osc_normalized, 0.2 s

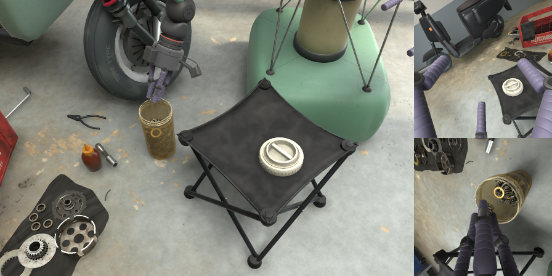R 317 -500 244, 48 -29 -83, -87 -24 -42, 18. L 415 24 575, 59 -80 -7, -80 -60 2, 102. Camera 1007 -299 970, -61 -5 -79, -8 100 0

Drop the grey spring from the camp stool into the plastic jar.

[0.000, -0.002, -0.031, 0.000, 0.000, 0.000, 0.83, 0.000, 0.000, 0.000, 0.000, 0.000, 0.000, -1.00]
